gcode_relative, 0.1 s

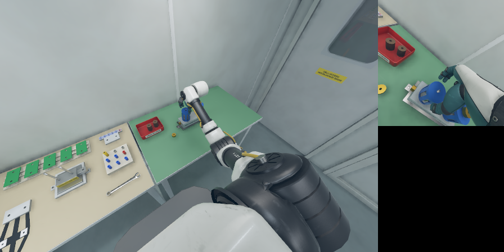R 572 -371 142, 0 -1 -100, 100 7 0, 65, tips 15 7 124, 24 87 125, 6 87 126, -10 40 66, -22 39 60. Base. Head -34 50. Camera 56 -48 701, 53 -36 -77, -56 -83 0

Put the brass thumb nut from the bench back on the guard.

G91 G1 X-2.6 Y5.6 Z10.2 A0.0 B0.0 C0.0 S41.4
M100 (index) 0.4 -1.3 0.1
M100 (middle) 0.0 -1.3 0.1
